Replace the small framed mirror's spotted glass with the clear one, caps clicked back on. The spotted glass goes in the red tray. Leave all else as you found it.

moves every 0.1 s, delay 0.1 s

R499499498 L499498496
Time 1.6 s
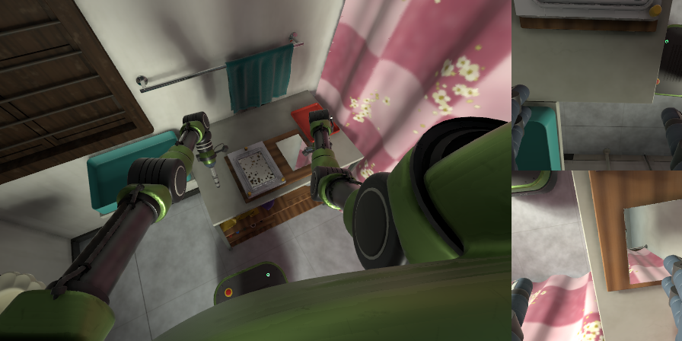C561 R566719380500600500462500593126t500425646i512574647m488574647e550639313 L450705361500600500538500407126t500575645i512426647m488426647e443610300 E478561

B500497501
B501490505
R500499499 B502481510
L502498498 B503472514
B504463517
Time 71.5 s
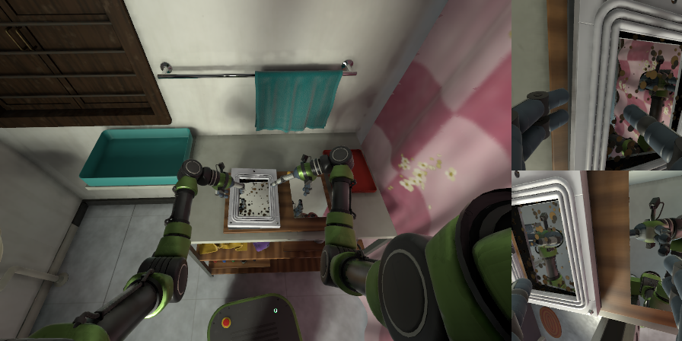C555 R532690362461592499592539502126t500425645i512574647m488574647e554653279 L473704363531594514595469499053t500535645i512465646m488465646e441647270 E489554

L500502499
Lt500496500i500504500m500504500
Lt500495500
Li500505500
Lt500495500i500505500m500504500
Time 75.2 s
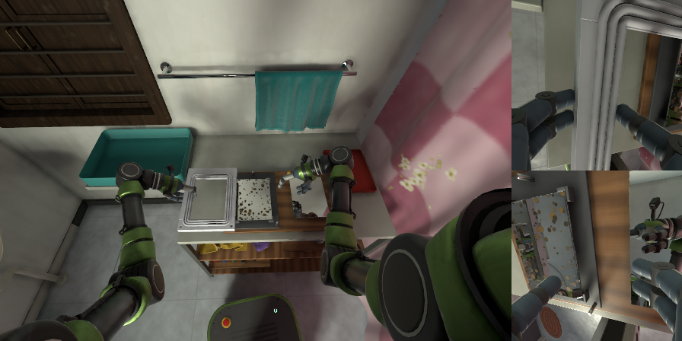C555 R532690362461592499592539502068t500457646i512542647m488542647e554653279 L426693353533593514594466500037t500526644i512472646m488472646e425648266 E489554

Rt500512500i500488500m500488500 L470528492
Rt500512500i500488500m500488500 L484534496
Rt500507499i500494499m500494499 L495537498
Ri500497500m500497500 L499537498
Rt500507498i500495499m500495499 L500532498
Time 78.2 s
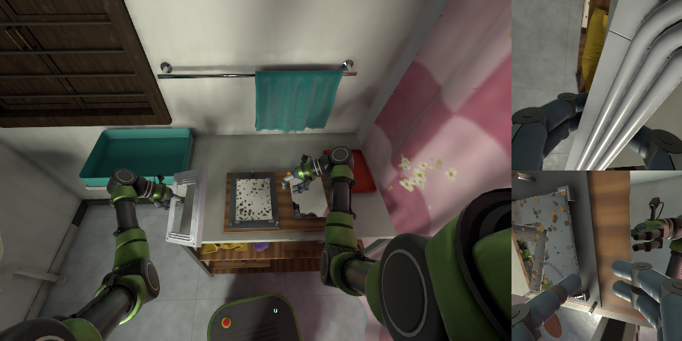C555 R532690362461592499592539502030t500476646i512523647m488523647e554653278 L413705349515599506598485509000t500505640i512492644m488485646e424647266 E489554

L501495497494496512500
L500497498494496511500
L500499498494495511500
L500500498494495511500m500522489
L500501497494496511500
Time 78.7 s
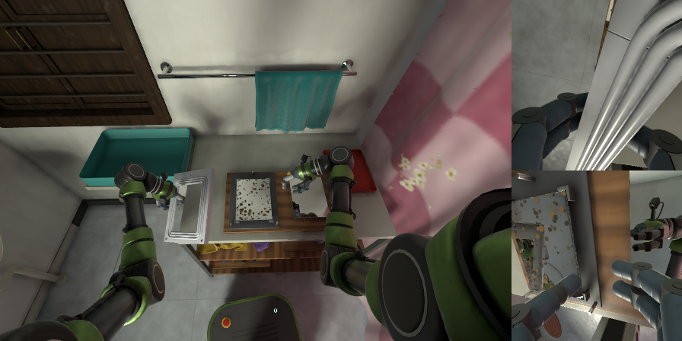C555 R532690362461592499592539502030t500476646i512523647m488523647e554653278 L412704348498600498599503516000t500505640i512492644m488485646e427648266 E489554

L500501497494496511500
L500502497494496512500
L500502497494496512500
L500502497494496512500
L500502497494496511500
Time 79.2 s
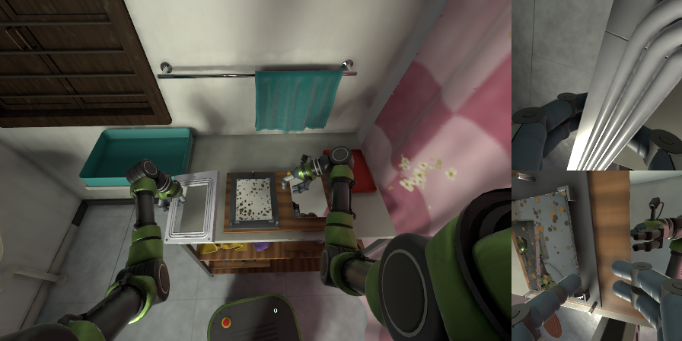C555 R532690362461592499592539502030t500476646i512523647m488523647e554653278 L412705347481597488596521521000t500505640i512492644m488486646e430648267 E489554

L500502497494496511500
L500502498495496511500
L500502497495496512500
L500502497495496512500
L500502497495496512500t500490496m500523488
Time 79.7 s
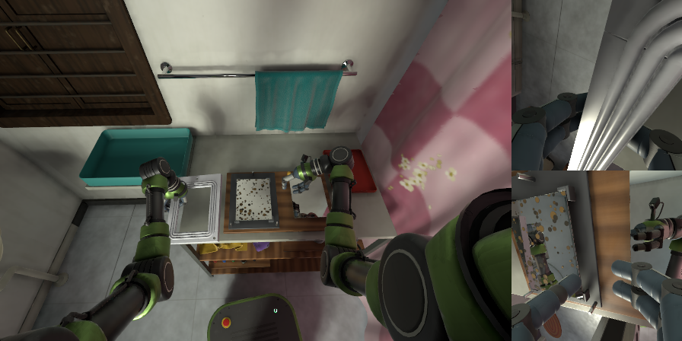C555 R532690362461592499592539502030t500476646i512523647m488523647e554653278 L411707346467592480590537524000t500505640i512492644m488486646e432647268 E489554

L501503497495496512500
L500503497495496512500
L500502497496497510500
L500501498497497509500
hold
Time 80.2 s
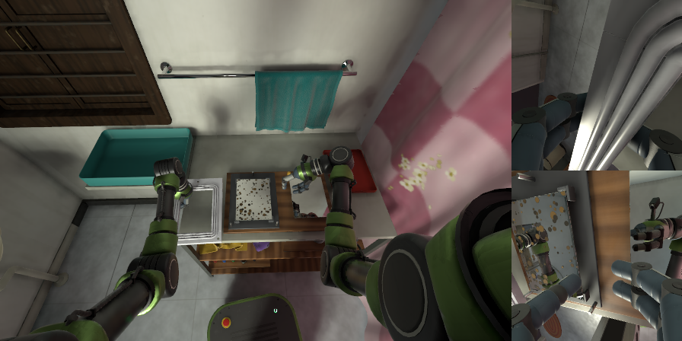C555 R532690362461592499592539502030t500476646i512523647m488523647e554653278 L411708345453584471581553525000t500505640i512492644m488486646e435646271 E489554

hold
hold
hold
L500505500497501499500
L499511503495503498500
L499515506494504497500
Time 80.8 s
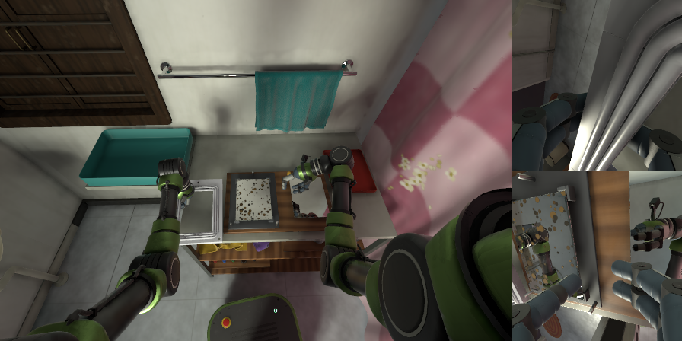C555 R532690362461592499592539502030t500476646i512523647m488523647e554653278 L411708345451581469578557525000t500505640i512492644m488486646e436646272 E489554

L500515509494504497500
L500512511
L501508513498501498500
L501506512
L500506510
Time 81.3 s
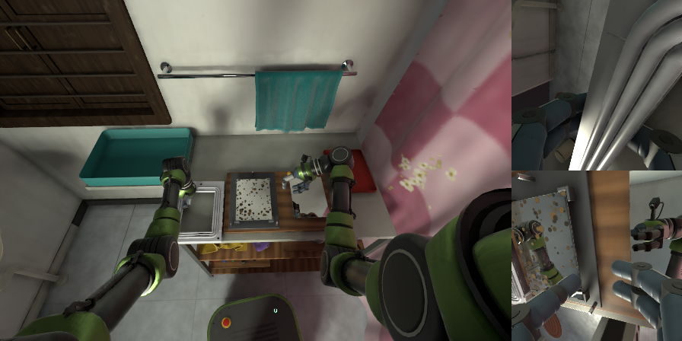C555 R532690362461592499592539502030t500476646i512523647m488523647e554653278 L411715350451580465581557517000t500505640i512492644m488486646e434639283 E489554

L500504506
hold
L500500500500500499500
hold
hold
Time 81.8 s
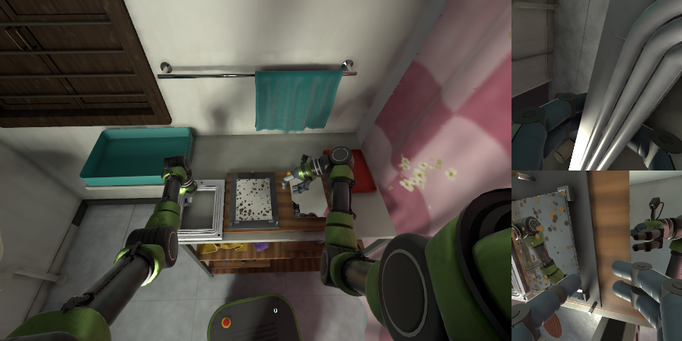C555 R532690362461592499592539502030t500476646i512523647m488523647e554653278 L411716352452580465581556517000t500505640i512492644m488486646e434637285 E489554

hold
L500495500500500505500t500495498i500505498m500512494
L500491500500500510500t500499500i500501500m500500501
L502489500500500513500t500502500i500499500m500499500
L503490499500500515500t500503500i500498500m500498500
L504493499500500515500t500504500i500497499m500497499
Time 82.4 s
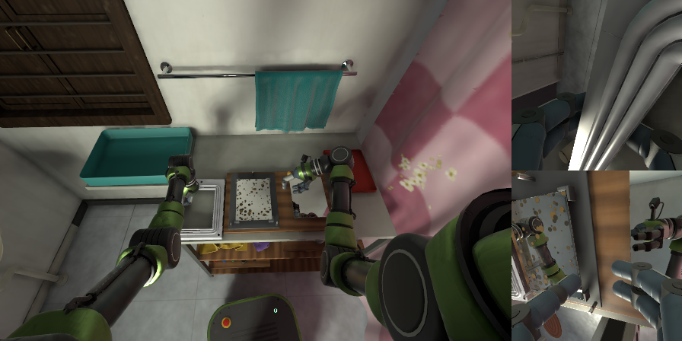C555 R532690362461592499592539502030t500476646i512523647m488523647e554653278 L411714352442574465573566517003t500507640i512490645m488483647e437638285 E489554

L505495499499500515500t500499500i500501499m500501499
L506496498t500507502i500493501m500495500
L508496498500500506500t500511504i500492502m500495500
L509496498t500518504i500488502m500491500
L510496498t500515503i500493501m500495500
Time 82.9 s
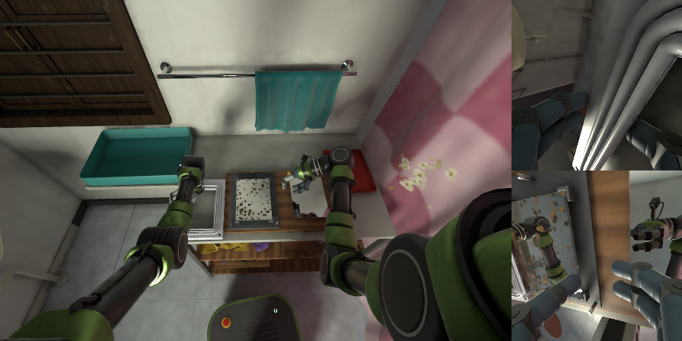C555 R532690362461592499592539502030t500476646i512523647m488523647e554653278 L413712352433565465564575517018t500516643i512484645m488479646e440637286 E489554

L511496498t500516502i500491501m500495500
L512496499t500513501i500493501
L512497499500500498500t500512501i500493501m500497501
L511497499500500497500m500498500
L509497498500500496500
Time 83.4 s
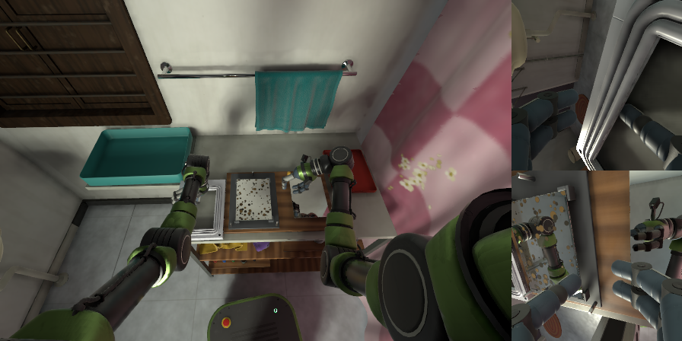C555 R532690362461592499592539502030t500476646i512523647m488523647e554653278 L418710352433565465564575517042t500532645i512473647m488472647e442638285 E489554

L506496498500500495500
L504496498t500505500
Lt500503500
Lt500501500
Lt500498500
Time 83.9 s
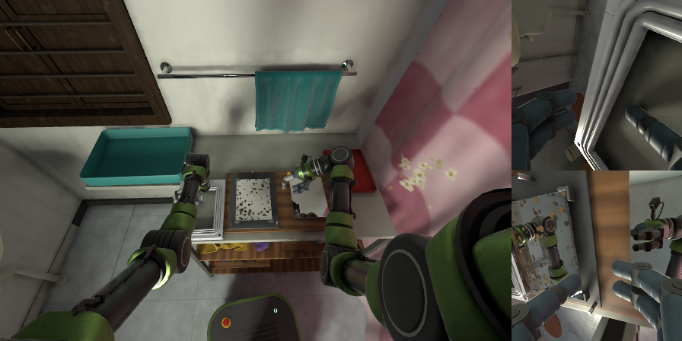C555 R532690362461592499592539502030t500476646i512523647m488523647e554653278 L420709352436568465567572517049t500538646i512471647m488471646e442639284 E489554

Lt500494500
Lt500493500
hold
R498500499 L501493499
R496501499 L503481499
R492502498 L508471499500500498500i500499500m500499500
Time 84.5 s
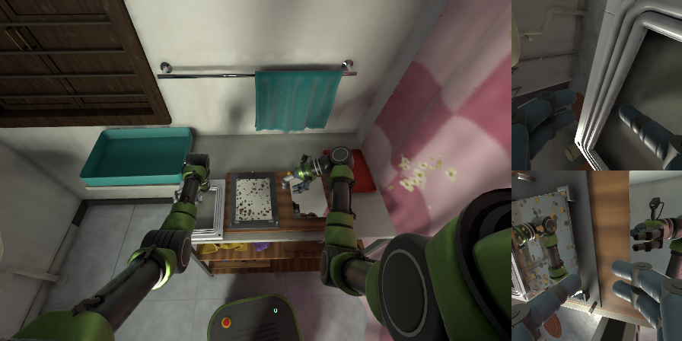C555 R532690362461592499592539502030t500476646i512523647m488523647e554653278 L420709352436568465567572517042t500531646i512471647m488471646e442639284 E489554

R490503498 L514466500501501494500
R487503498 L521471501502501488500
R485504498 L528480502503502483500m500499500
R483505499 L532488503504503479500
R482506499 L534493504505503477500
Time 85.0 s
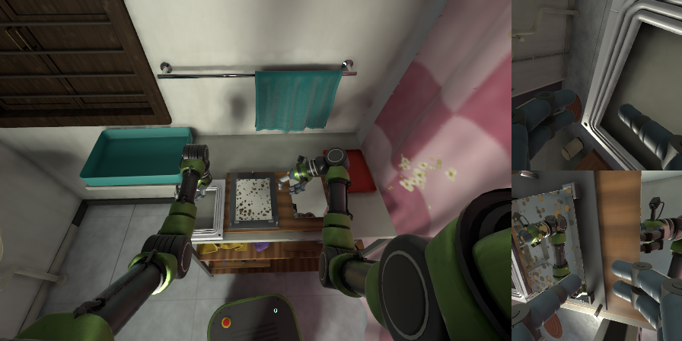C555 R528691362461592499592539502030t500476646i512523647m488523647e553653278 L427698353443576467575564517043t500531646i512471647m488471646e443641281 E489554

R481506499 L535494504506503476500
R480506498 L535495504506503476500
R480505498 L535495504506504476500
R482505498 L535495504506504476500
R484505498 L535495504507504476500
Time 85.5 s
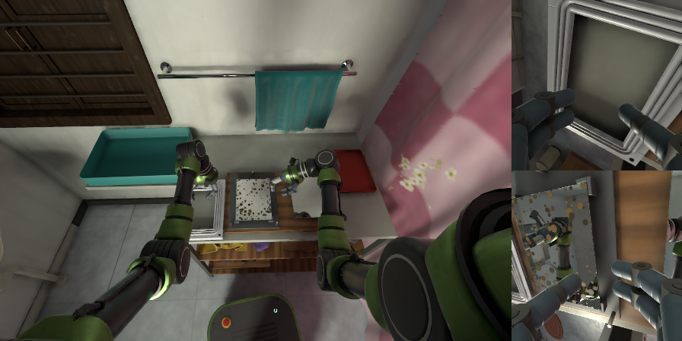C555 R520694362461592499592539502030t500476646i512523647m488523647e551653276 L442696355470592476592534517043t500531646i512471647m488470646e442642279 E489554

R486505498 L535496503507504476500
R487504498 L535496503507504477500
R489503499 L535496503508504477500
R491502499 L535496504508504477500
R493501499 L535496504509504477500
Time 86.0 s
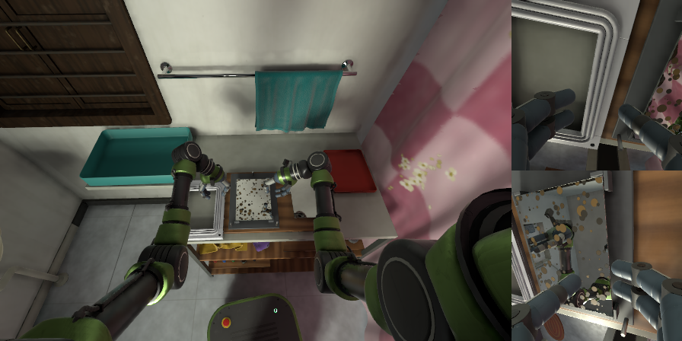C555 R514696361461592499592539502030t500476646i512523647m488523647e550653276 L457695357501599487599501513043t500531646i512471647m488470646e441644276 E489554

R495500499 L534497504509504477500
L533498503509504478500
L529502503508503481500
L522508502506503485500
L514510501504502491500
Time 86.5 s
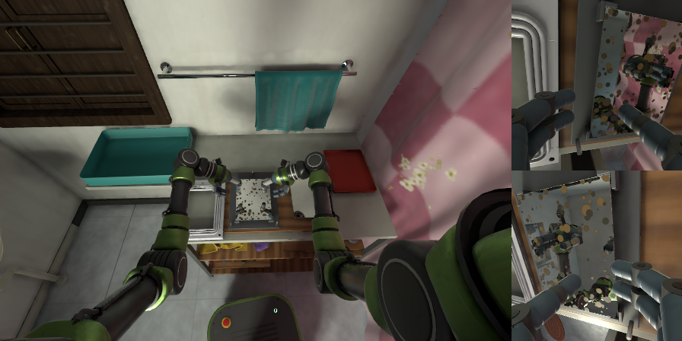C555 R512697361461592499592539502030t500476646i512523647m488523647e550654276 L473694360533594499594467505043t500531646i512471647m488470646e440646273 E489554

L507508500502501495500
hold
hold
hold
hold
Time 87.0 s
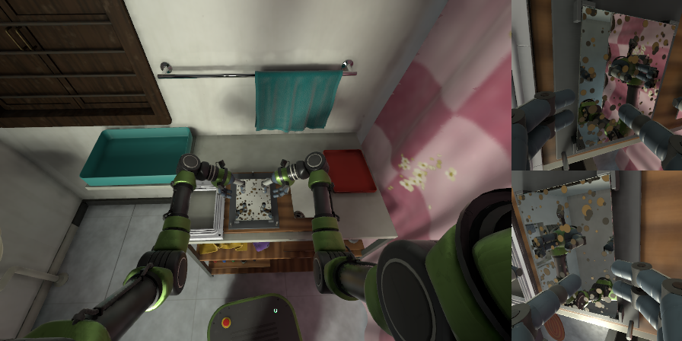C555 R512697361461592499592539502030t500476646i512523647m488523647e550654276 L476697361539592501592461502043t500531646i512471647m488470646e440646273 E489554

hold
hold
R499499498
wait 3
R500508499 L500508498t500497500i500503500m500503500
R501518499 L500517498t500492498i500506499m500505499
R501525499500499500500 L500524498500499500500t500496500i500504500m500503500
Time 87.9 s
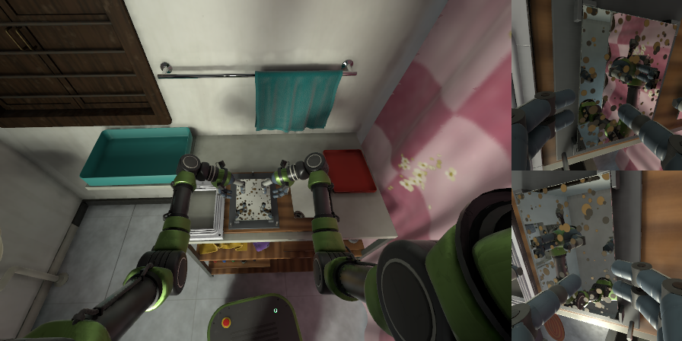C555 R512699361461592499592539502030t500476646i512523647m488523647e550654276 L476699360539592501592461502038t500528646i512473647m488472646e440646273 E489554

R500527499 L500525499t500496500i500504500m500504500
R499521500 L500521499t500493498i500506498m500505499
R498515499 L501515499t500479492i500517495m500516496
R498511499 L502511499t500497500i500502500m500502500
R497508499 L503508498t500506503i500496502
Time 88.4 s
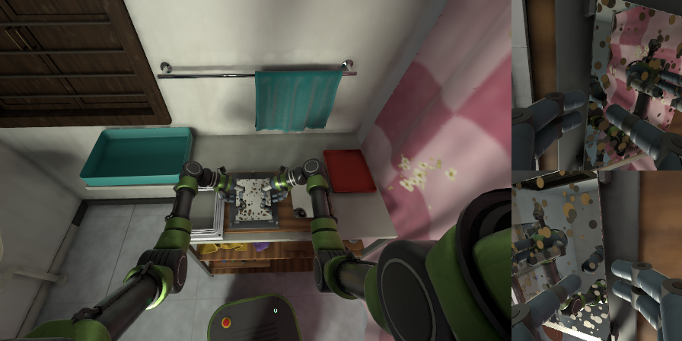C555 R512707361461592498592539503030t500476646i512523647m488523647e549653276 L476708360539592501592461503011t500512641i512485644m488483644e440645274 E489554

R495505499 L505505499
R493502499 L507503499
R492500499501500503500 L508500499500500498500t500503500
R492499499500500505500 L508499499501500495500m500499501
R492498499500500507500 L507498499501500493500
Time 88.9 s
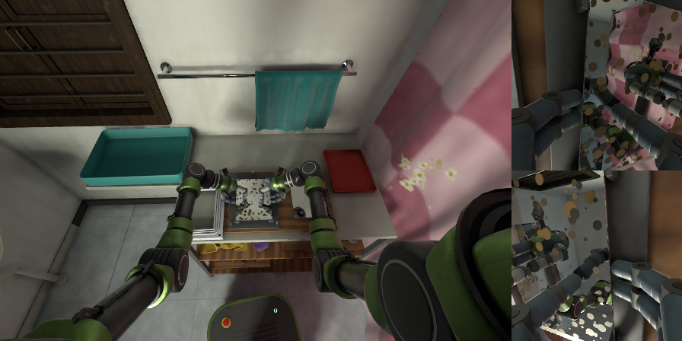C555 R510709361460591498591540503030t500476646i512523647m488523647e549653277 L479709360540592501592460503029t500524646i512477647m488477646e441645275 E489554

R492497499500500507500 L507497499500500493500
R491496499500500507500i500499500 L508496499500500493500i500501500
R491493499500500506500 L508494499500500493500
R494489499500500504500 L506489499
R496484499t500501500m500498500 L503484499t500497500
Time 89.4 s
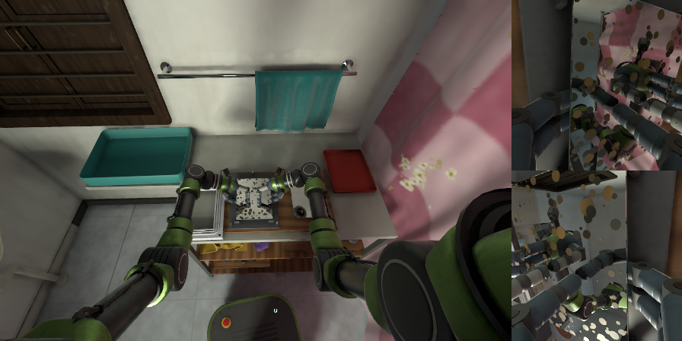C555 R506707361451587498587549503031t500476646i512524647m488524647e549653277 L482707360549587502587451503032t500524645i512476647m488476647e441644275 E489554

R499480499t500507498i500494499m500494499 L501480499t500493498i500507498m500507498
R499478499t500516494i500488496m500487496 L500478499t500484494i500514495m500514495
R500478499t500523490i500482494m500481493 L500477499t500477490i500520493m500520493
R500479499t500497501i500500501m500500501 L500478499t500484493i500515495m500515495
R500485499500500500500t500493503m500501501 L500484499t500493498i500508498m500508498
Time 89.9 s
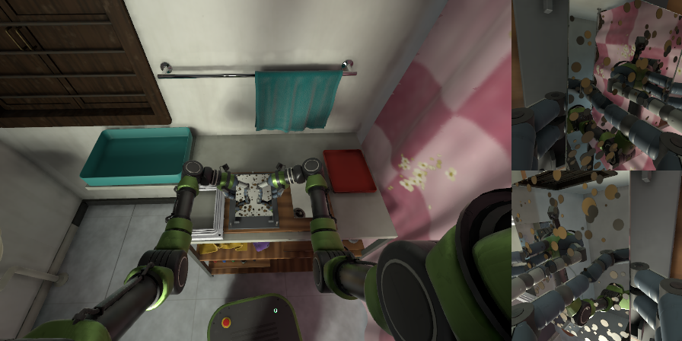C555 R506700361450586498586550503017t500485642i512519645m488519645e549653276 L483700360551586502586449503016t500515642i512481645m488481645e441645274 E489554

R499491498t500491504 Lt500498501i500505499m500505499
Rt500493504m500499500 Lt500500501i500503499m500503499
Rt500498501 Lt500502501i500501500m500501500
Rt500501500i500496499m500497499 Lt500504501i500499500m500499500
Rt500502499m500496499 Lt500505502i500499500m500499500
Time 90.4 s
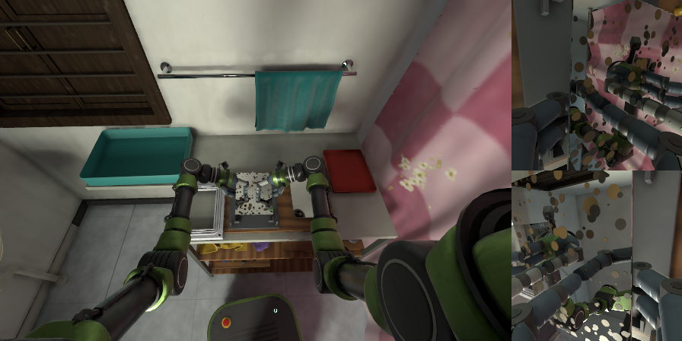C555 R506697361450586498586551503030t500476647i512524648m488523648e549653276 L482697360551586502586449503015t500514642i512482645m488482645e440646273 E489554

Rt500502499i500495499 Lt500506502i500498500m500498500 B500497499
R500499499m500496499 Lt500501501i500501500m500501500 B501489495
Ri500496499 Lt500495499i500505499m500505499 B502478490
Rm500497499 Lt500489496i500510497m500510497 B503466484
Lt500488496i500511497m500511497 B504456480
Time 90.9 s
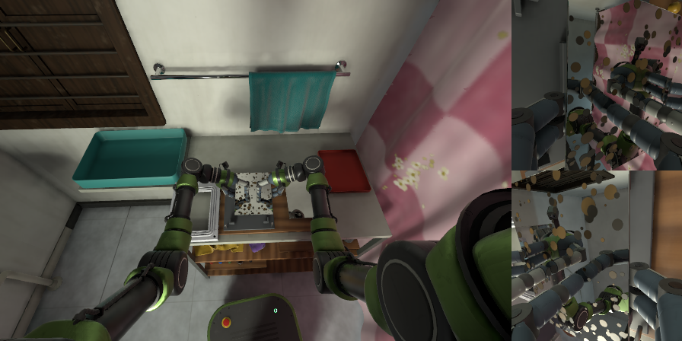C555 R507697361450587498587550503026t500478646i512521647m488520647e550654276 L484697361551586502586449503021t500518644i512480646m488480646e441646273 E489554

Ri500497499 Li500511497m500511497 B505449477
Rt500501500 Lt500493498i500508498m500508498 B505444474
Lt500496499i500505499m500505499 B505441472
Lt500499501i500502500m500502500 B505440472
Ri500496499 Lt500500501i500501500m500501500 B505442473
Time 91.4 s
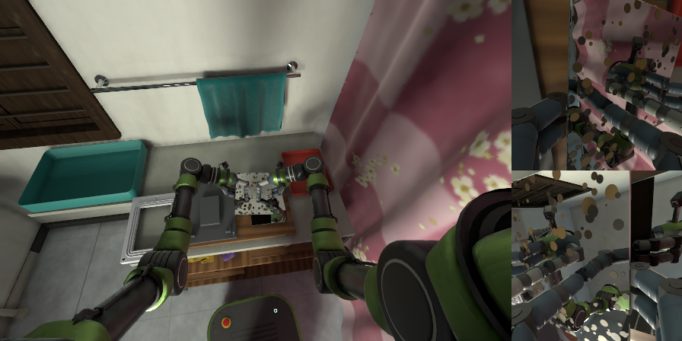C555 R506697361449586498586551503026t500478645i512521647m488521647e549653276 L483697360551586502586449503017t500516643i512482646m488482646e440646273 E489554

Lt500502501i500501500m500501500 B504446475
Lt500503501i500501500m500501500 B504452478
Lt500504502i500501500m500501500 B503460482
Li500500499m500500499 B503470486
Ri500496499m500497499 Li500500499 B502481491
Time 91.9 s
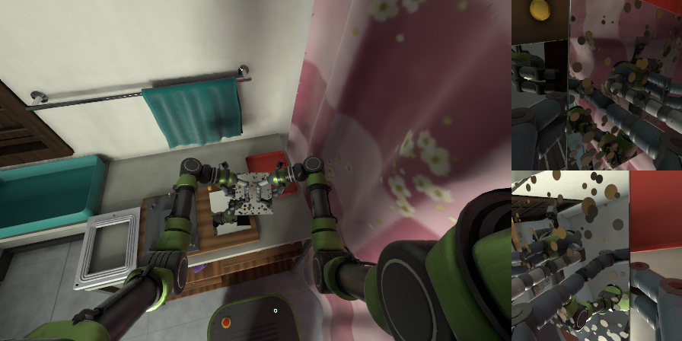C555 R505697361449586498586551503025t500478646i512521647m488521647e547653275 L481697360550586502586450503022t500519645i512480646m488480646e439646272 E489554

Lm500500499
Lt500501500i500500501
Lt500498499i500502500m500502500
Ri500497499 Lt500497499i500504500m500504500
Rm500498500 Lt500496499i500505499
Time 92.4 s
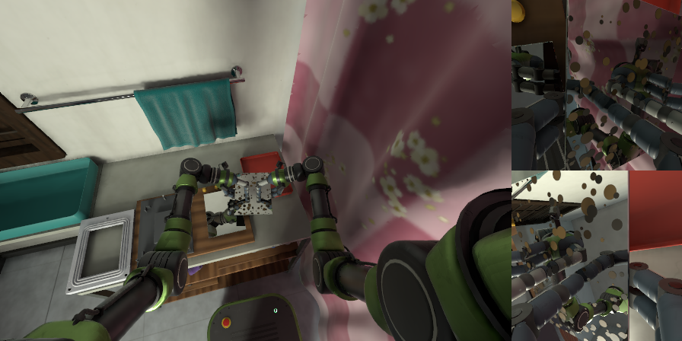C555 R506697361450587498586550503024t500478646i512520646m488520646e550654276 L483697360551586502586449503023t500520645i512479647m488479646e441646273 E489554

Lm500505499
Ri500498500 Lt500497499m500504499
Lt500499500i500502499m500503499
Ri500499500 Lm500502499
Rm500499500 Lt500501501i500501500m500501500
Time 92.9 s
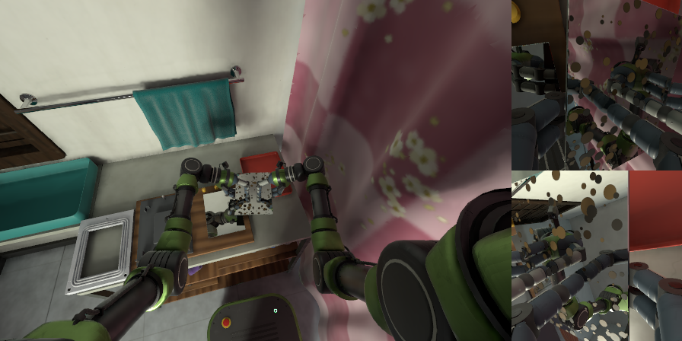C555 R506697361450586498586550503025t500478646i512520647m488520646e549653276 L483697360550586502586450503022t500519644i512480646m488480646e440646273 E489554

hold
hold
Lt500501500i500501500m500501500
R500499500t500498500i500501500m500501500
R501499504m500502500 L501499503501498500500i500501500m500501500
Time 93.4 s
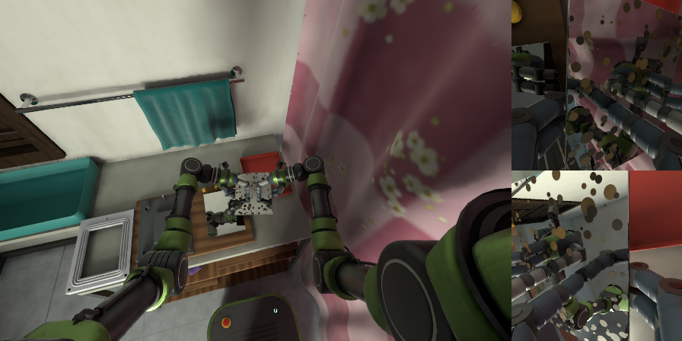C555 R506697361450586498586550503025t500478646i512520647m488520647e549653276 L483697360550586502586450503024t500520645i512479647m488479647e440646273 E489554

R502499509501500500500t500497499i500502499 L502499507501496500500i500499500m500499500
R505499518502500500500m500502499 L505499515502493500500t500502500i500498500m500498500
R507499525502500501500t500499500i500501499 L507499521502490500500i500497500m500497500
R509499531503500501500i500501500 L509499526503488501500t500502500
R510499534503499501500 L509498528503487501500
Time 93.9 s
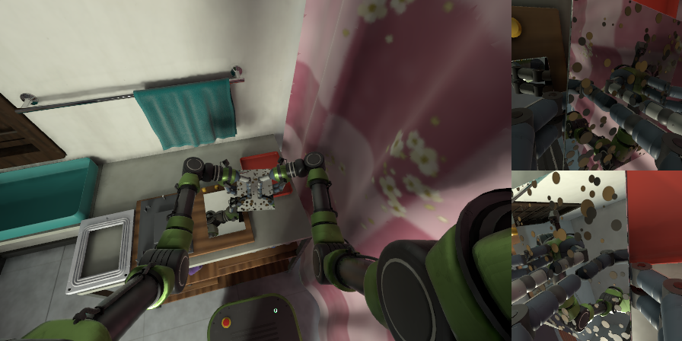C555 R508697369449586499586551504031t500475645i512523646m488523646e550651283 L485697367550586509586450511029t500522645i512476647m488476647e441645275 E489554

R510498536503499500500 L510499528503486501500
R510498536503500500500 L509498529503486500500
R509498536504500500500 L509498529504486500500
R509498535m500499500 L510498529504486500500m500501499
R508498533503500500500i500500501m500499501 L510499527504487500500i500501499
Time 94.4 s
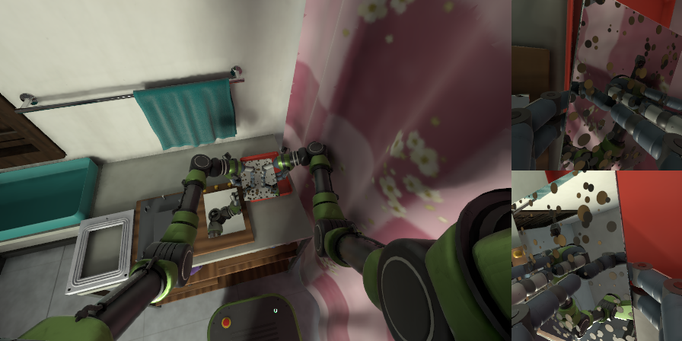C555 R511697383448585502585552507031t500475645i512523646m488524646e551646295 L488697379547586520583449524030t500523645i512476647m488476647e443643277 E489554

R508498530503500500500 L508499525503488500500
R506499523 L506498519503490500500
R504498516502500500500i500499500 L504498513502493500500
R502498508m500498500 L502498506m500501500
hold
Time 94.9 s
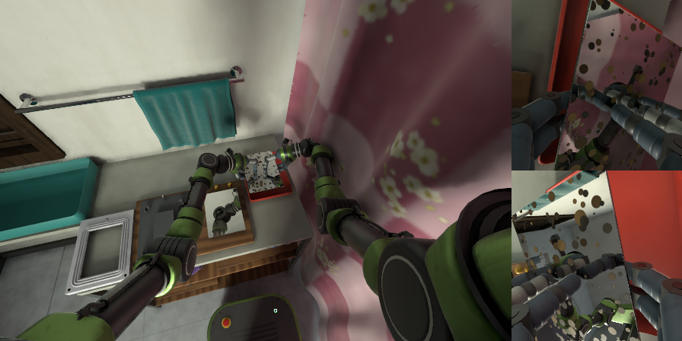C555 R514697393448585505585552509031t500475645i512524647m488524647e553638307 L491697388543585530579448534030t500523645i512476646m488476646e446641280 E489554

Ri500498499m500498499 L500499500
hold
Rm500498499
Li500501500
R499502500 L499502499
R499509500 L499508499501499499500
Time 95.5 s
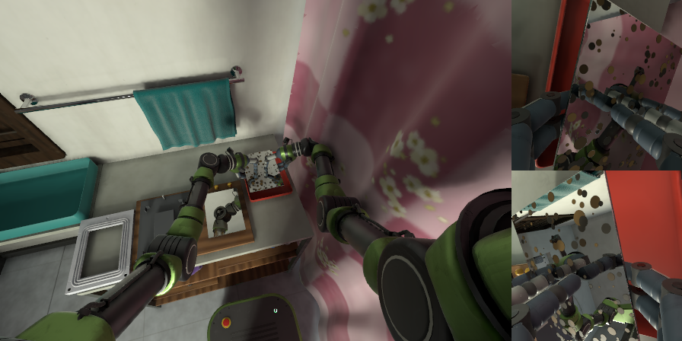C555 R514697394448585505585552509030t500475645i512523646m488523646e553637309 L491697388543585530579448534030t500523645i512476646m488476646e446641281 E489554

R498515501m500499500 L499514500m500502500
R498518501 L499518501501499498500
R498519502501499499500 L499519501
R499519502 L499519500
R498517501t500495500i500505500m500505500 L499515500501500499500
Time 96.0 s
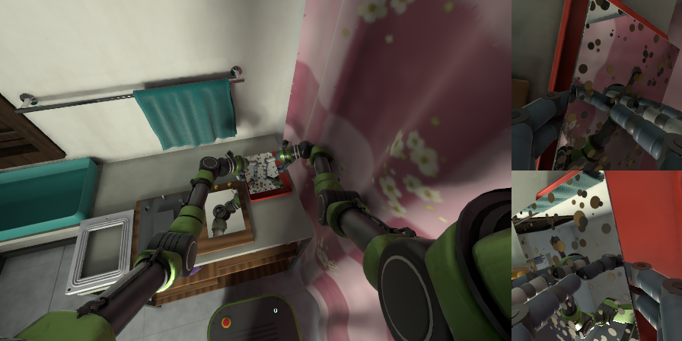C555 R514704395448585505585552509030t500475645i512523646m488523647e553633314 L491704389544584531577447534029t500523645i512476647m488477647e446639284 E489554

R495512499500500498500i500507500m500506500 L499509499i500501501m500501501
R493508498500500496500t500492500i500510500m500510500
R492507497500500495500t500494500i500510500m500510500
R494505498501501494500i500509499m500508499 Lm500501500
R498504499501501493500m500506499 L499498499m500501499
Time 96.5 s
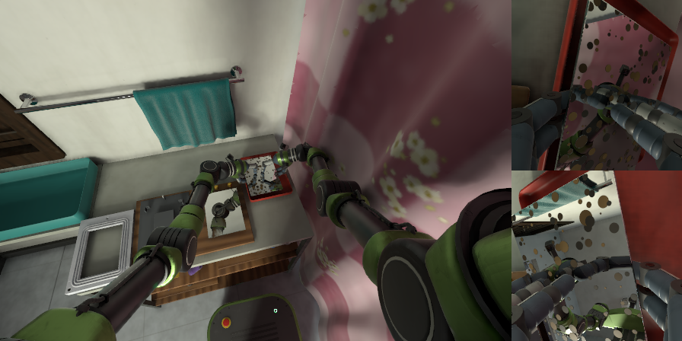C555 R512709396450587505587549510047t500468645i512532647m488532647e552630317 L491707389545583532577446534029t500523645i512476648m488477648e446638285 E489554

R504502500501501493500i500503500m500503499 Li500501499
R508500502500501493500t500499500m500501500 Lm500500499
R511500502500501493500i500498500m500499500
R513500502500501493500i500496500m500498501 Li500501499m500499500
R512493502501500494500t500504500i500495500m500501501
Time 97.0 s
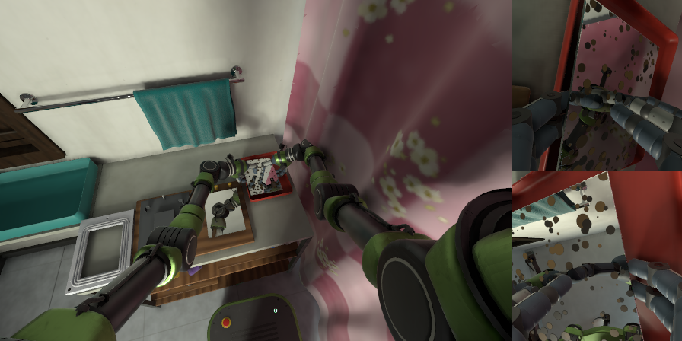C555 R514711397459591506591540509054t500466645i512538646m488537646e551632315 L491707390545583532577446534029t500523645i512476647m488478647e446637285 E489554

R510479501501500495500i500495500
R511468501501500495500t500505500i500489500 L503499499t500503500i500498500m500497500
R514464501500501492500t500505500i500495500 L510500501499500501500
R516467502500501491500t500505500i500495500 L517501503499500502500t500507500i500494499m500494500
R516475502500501491500t500505500i500495500 L522502505498500503500i500495499
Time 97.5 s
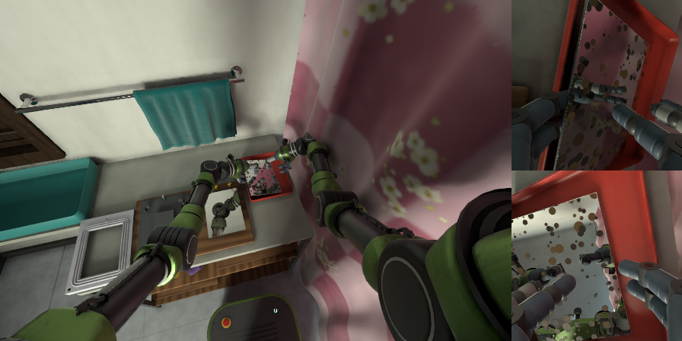C555 R519703398467594507594532509045t500471645i512528646m488538647e551635311 L492708390545584532577446534033t500525645i512474647m488475647e446637286 E489554

R513482502 L524504506498499504500t500508500i500492499m500493500
R508487501t500501500i500500501m500499500 L524505507498499504500i500493500
R504491500t500510497i500494499m500490499 L518505504497499506500m500496500
R502494499500500499500t500501500i500498500m500496500 L507503501496499509500i500497500m500498499
Rm500490500 L497502498495499510500i500501500
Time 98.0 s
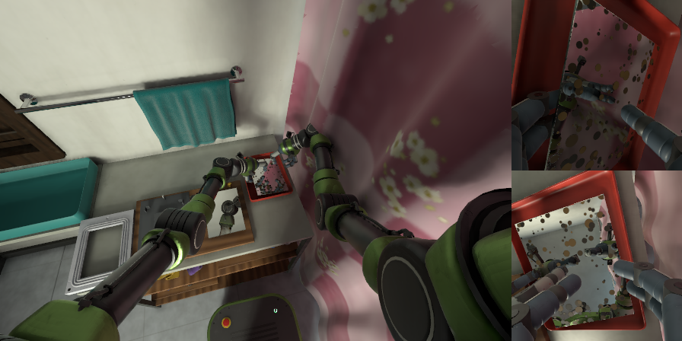C555 R524696399474596508597525508032t500479644i512523646m488534647e552636310 L502710393539587529580452537051t500534645i512464646m488466647e453628295 E489554

Rt500503499i500495499m500495499 L490500496496499509500i500502500
Rt500517493i500486495m500486496 L488498496496499508500i500503500
Rt500498500i500501500m500495500 L489497496496499507500m500501500
Rt500493502m500497501 L491489496497500506500t500492500i500507500m500499500
R499499499t500488504 L493476496498500504500t500496500i500503500m500503500
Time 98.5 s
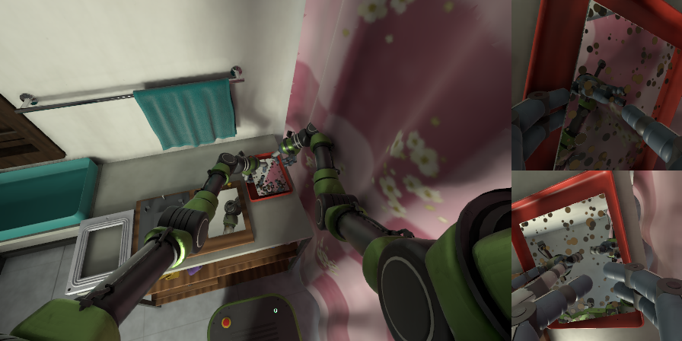C555 R524695399475597507597524508013t500488641i512514644m488522644e552636310 L499711392528593524584464540051t500534645i512466646m488465646e453629294 E489554

R494499493500499500500 L487467488499501502500t500484496i500512498m500514498
R485498483499498501500 L474468475499503500500t500471488i500523493m500527493
R474498471498497502500 L460475462498505499500t500499501i500502501m500501501
R464498460498496503500 L451483454498506498500t500506504i500499502m500501502
R457499453497495504500 L448489450498506497500
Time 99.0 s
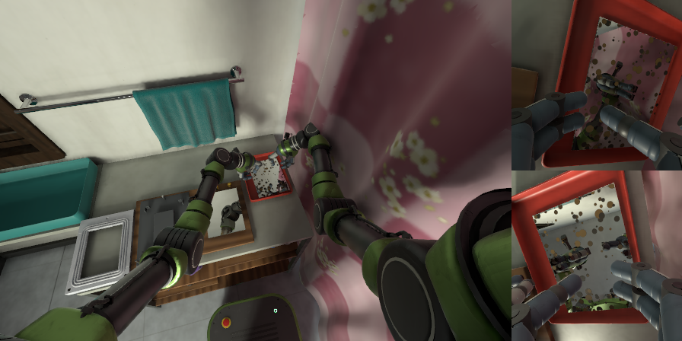C555 R520695395474596506596525509030t500476645i512522646m488523646e550639306 L491701386526594521586467538011t500511639i512483643m488482643e449639282 E489554

R454499449496494504500 L447493449498507497500
R453499449496494504500 L447494449498507497500
R453499448496494504500 L447495449498507497500
R453498448497494505500 L447495449498507497500
R453498448497494505500 L448494449498507497500
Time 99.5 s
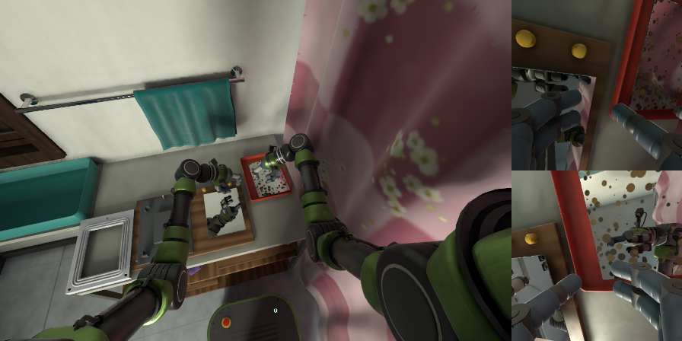C555 R503695375469595499594531515030t500476645i512522646m488523646e545648292 L470697366532593517588465532030t500524646i512477646m488477646e440650264 E489554

R454499449497494505500 L448494450498507497500
R456500450496494505500 L450495451498507497500
R463504458497495504500 L457500459498506498500
R473510469498497503500 L468508469498505498500
R484512481499498502500 L481511481
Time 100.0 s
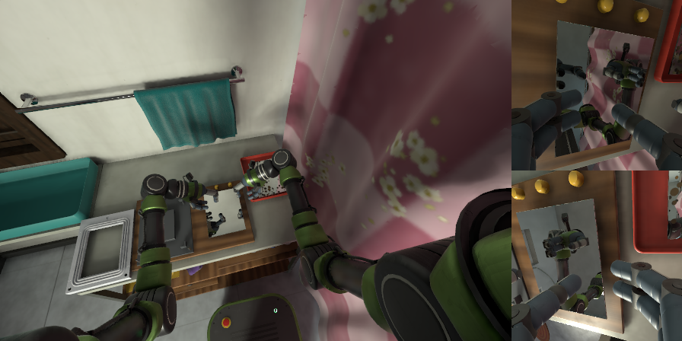C555 R484695355464593492590537521030t500476645i512522646m488523646e542652279 L450695346536592512589462524030t500524646i512477646m488477646e436654252 E489554

L491508491
hold
hold
R500500499
hold
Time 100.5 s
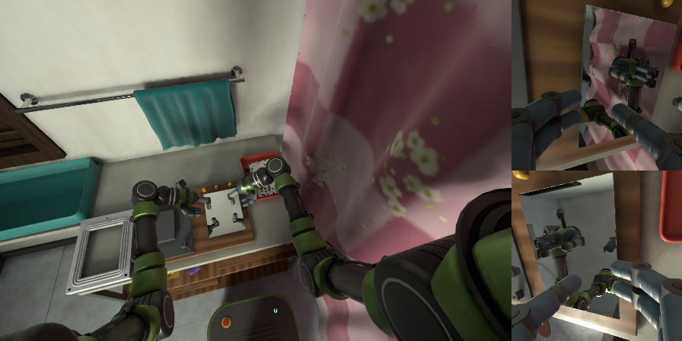C555 R480698350462592491589539523030t500476645i512522646m488523646e542653276 L445698341538592509589461523030t500524646i512477646m488477646e435654250 E489554

R500501499 L500501499
R501508500 L501509499
R502517501 L502518500
R503524502 L503524500
R503526501 L503526501
R501521501 L502521500
